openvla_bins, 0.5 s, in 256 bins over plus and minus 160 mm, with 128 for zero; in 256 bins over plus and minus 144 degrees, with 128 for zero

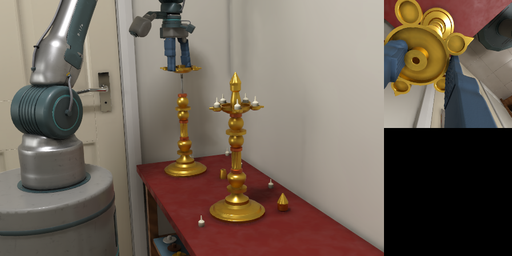R -66 -206 1537, 1 98 20, -68 16 -71, 55. Base. Camera 520, -3 -97 -22

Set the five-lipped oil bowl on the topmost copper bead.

128 136 130 128 128 128 115 128 128 128
